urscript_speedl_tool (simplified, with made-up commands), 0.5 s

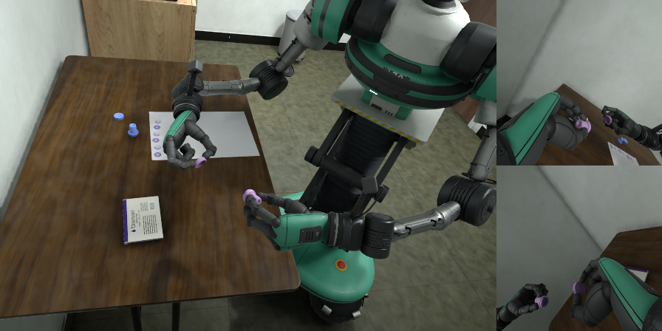R -14 503 509, 67 25 -70, -73 4 -68, 12, tips 17 28 106, 17 66 107, 6 45 63, -10 43 56, -22 42 51. L 97 496 423, -64 26 72, 76 6 65, 11, tips 15 -33 124, 23 -58 125, 6 -59 125, -10 -43 56, -22 -42 51. Camera 655, 11 69 72, 99 -16 0

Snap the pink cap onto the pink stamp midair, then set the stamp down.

right: speedl(in_tool([0.052, -0.024, 0.124, 0.07, 0.45, -0.06]), a=5)
right: rq_move(255)
right: set_thumb([0.000, 0.000, 0.000])
right: set_index([0.000, 0.000, 0.000])
right: set_middle([0.000, 0.000, 0.000])
right: set_ring([0.000, 0.000, 0.000])
right: set_little([0.000, 0.000, 0.000])
left: speedl(in_tool([0.028, -0.016, 0.045, 0.13, 0.45, -0.13]), a=5)
left: rq_move(255)
left: set_thumb([0.000, 0.000, 0.000])
left: set_index([0.000, 0.002, -0.002])
left: set_middle([-0.001, 0.003, -0.002])
left: set_ring([0.000, 0.000, 0.000])
left: set_little([0.000, 0.000, 0.000])
